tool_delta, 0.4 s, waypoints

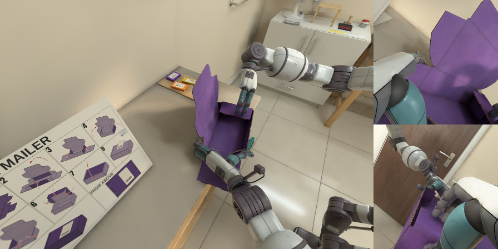R 257 535 589, -14 92 -37, -33 -40 -86, 56, tips 21 20 153, 30 96 155, 6 96 155. L 158 573 417, 34 30 89, 94 -6 -33, 119, tips 21 44 130, 30 -159 131, 6 -158 134. Base. Camera 1416, 2 74 68, 100 -2 0

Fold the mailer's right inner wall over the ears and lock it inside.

R500500500500500500488t500502500i500500500m500500500 L503503510500500501500t500497502i500502502m500501500 B500500500
